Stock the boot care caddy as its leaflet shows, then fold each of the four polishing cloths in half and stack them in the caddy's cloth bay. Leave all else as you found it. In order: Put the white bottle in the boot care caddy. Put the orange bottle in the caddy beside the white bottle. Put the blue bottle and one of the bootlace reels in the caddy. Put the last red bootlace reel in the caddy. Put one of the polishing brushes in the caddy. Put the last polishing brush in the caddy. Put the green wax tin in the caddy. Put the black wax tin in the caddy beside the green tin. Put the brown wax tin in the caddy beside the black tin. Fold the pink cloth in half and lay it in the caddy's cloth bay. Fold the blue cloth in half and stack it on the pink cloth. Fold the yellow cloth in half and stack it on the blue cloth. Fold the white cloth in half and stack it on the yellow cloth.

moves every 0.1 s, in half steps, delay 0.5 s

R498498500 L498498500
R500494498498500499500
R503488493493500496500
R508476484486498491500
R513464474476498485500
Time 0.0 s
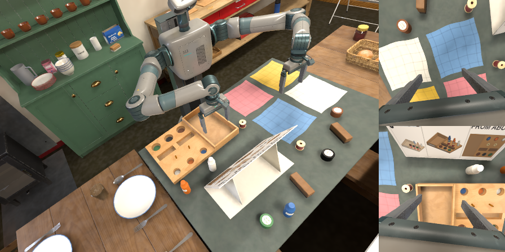C549 R499711427500600500413500451128e414654421 L606709477500600500413500451128e627653559

R518452465469498481500
R521446460464498478500
R523442458460498477500
R523440458460498477500
R523438458460498477500 L499498502
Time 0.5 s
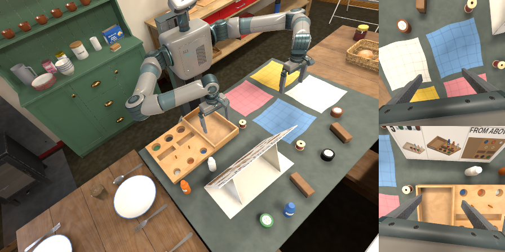C549 R500708425503600495413500451128e413652421 L606709477500600500413500451128e627653559

R523436456460498477500
R523436458460496477500
R523436458460496477500
R521436460462496476500
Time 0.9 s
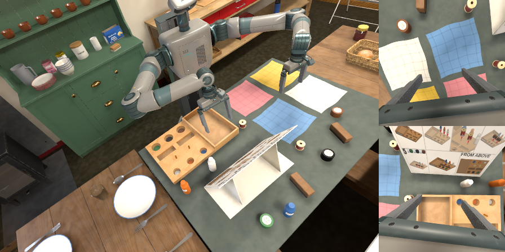C549 R503700418515595474414500450128e410648422 L606709477500600500413500451128e627653559

R520438462464498478500
R516446470469498481500
R511460479476498485500
R505474486486500491500
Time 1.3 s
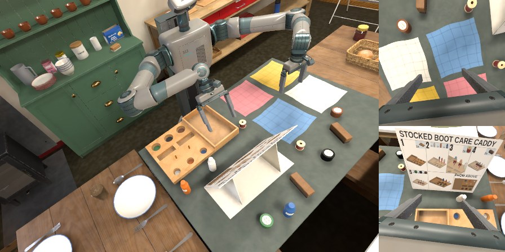C549 R508689410528584453414500448128e407646423 L606709478500600500413500451128e627654559

R503488493493500496500
hold
hold
hold
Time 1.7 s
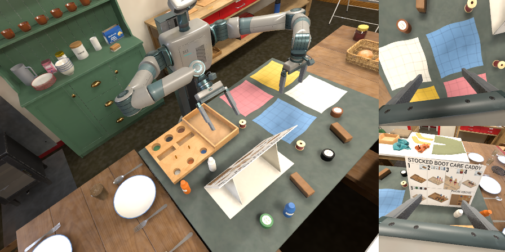C549 R511679404539568438415500447128e404646423 L606709478500600500413500451128e627654559

hold
hold
R497498503
hold
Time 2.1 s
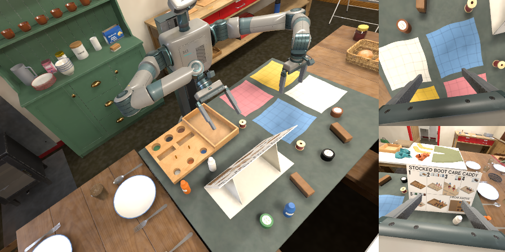C549 R512677402541564435415500447128e404646423 L606709478500600500413500451128e627654559

hold
R497496503
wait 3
R494504499502500501500
R488512494507500504490
R480526486517498510500
R471538480524498515484
R463548474529498520500
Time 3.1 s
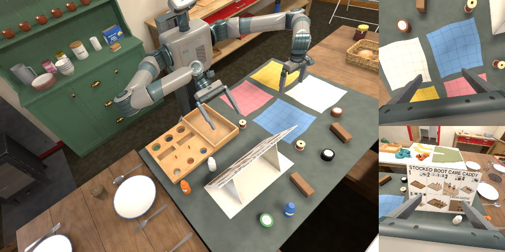C549 R512677403541564435415500447128e404646423 L606709478500600500413500451128e627654559

R459554473534498523491
R456556471536498522500
R457556473536498524492
R457556473534498523500
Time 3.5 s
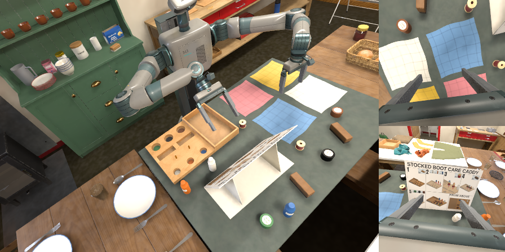C549 R509681401538571441416500446110e402647423 L606709478500600500413500451128e627654559

R457556473535498525492
R455556474535498525500
R455554474536498524492
R455556474534498523500e530510495
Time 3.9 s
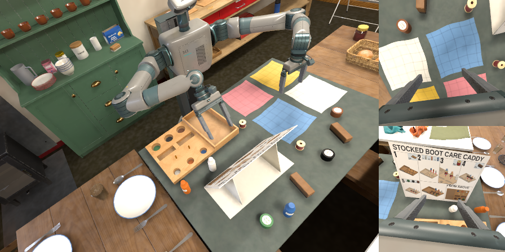C549 R502691395528586457416500445093e400648423 L606709477500600500413500451128e627654559

R457558473532498521495
R462564476527498518500
R468568479524500517500
R476560483517500512500
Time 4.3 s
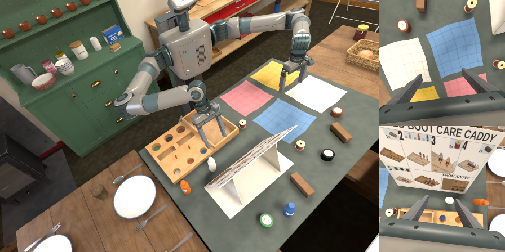C549 R495701391515596477417499444077e403651423 L606709477500600500413500451128e627654559

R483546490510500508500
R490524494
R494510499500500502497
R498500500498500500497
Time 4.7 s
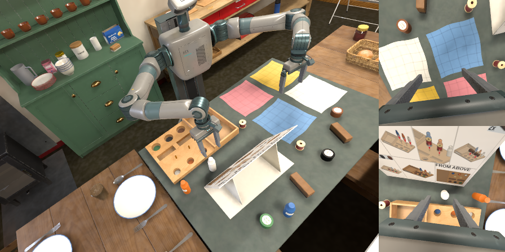C549 R489712386504600495418500443072e408654422 L606709478500600500413500451128e627654559

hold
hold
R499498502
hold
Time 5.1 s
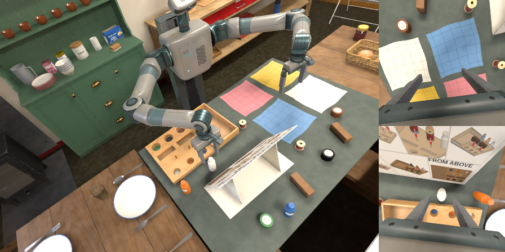C549 R486718384500600500418500443069e410656421 L606709477500600500413500451128e627654559

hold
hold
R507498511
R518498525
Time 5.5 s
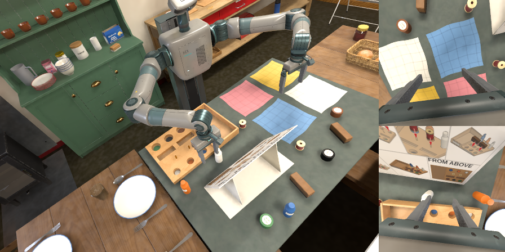C549 R487718384500600500418500443069e410656421 L606709477500600500413500451128e627654559

R536498547502500500500
R549500562
R553508568
R549518560
R533538544
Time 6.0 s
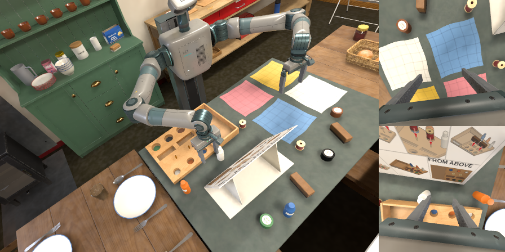C549 R487718385500600499418500443069e410656421 L606709477500600500413500451128e627654559

R519556526
R505568511
R499570504
R498558500
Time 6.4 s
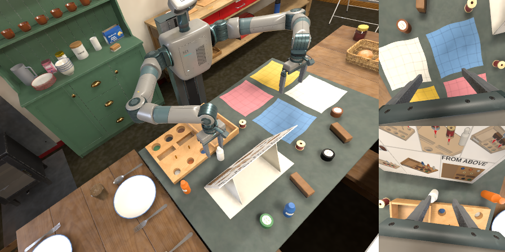C549 R495719395500600500418500443069e415657421 L606709478500600500413500451128e627654559

R498542500
R498522500
hold
hold
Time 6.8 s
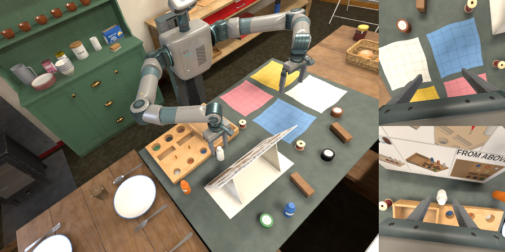C549 R499728399500600500418500443069e416663421 L606709477500600500413500451128e627654559

hold
R498498500500500500496
hold
R499498502500500500496
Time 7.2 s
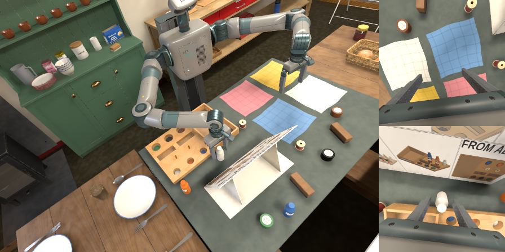C549 R499736399500600500418500443069e416666421 L606709478500600500413500451128e627654559

hold
R499498502500500500496
hold
R498498500500500500496
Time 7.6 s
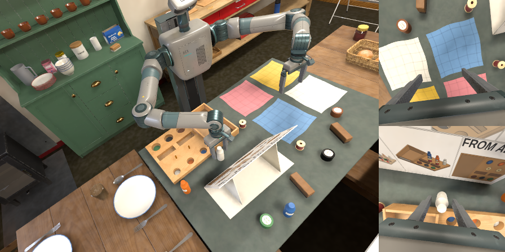C549 R499736399500600500418500443065e416666421 L606709478500600500413500451128e627654559

hold
R499498502500500498496
hold
R498498500500500500496
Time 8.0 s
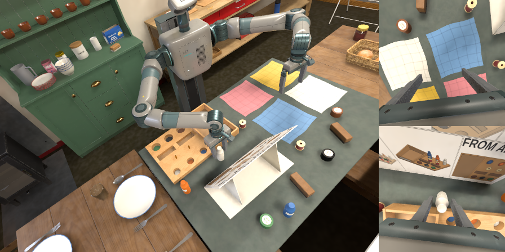C549 R499736399500600501418500443057e416666421 L606709478500600500413500451128e627654559

hold
R500498500500500500496
hold
R499498502500500500496
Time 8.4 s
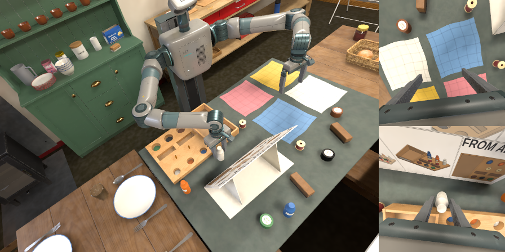C549 R499736399500600500418500443049e416666421 L606709478500600500413500451128e627654559

hold
R499498502500500500496
hold
hold
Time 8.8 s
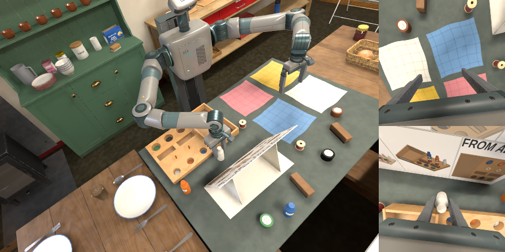C549 R499736399500600501418500443041e416666421 L606709477500600500413500451128e627654559

hold
R498488500
R496474501
R494448501
R490432500
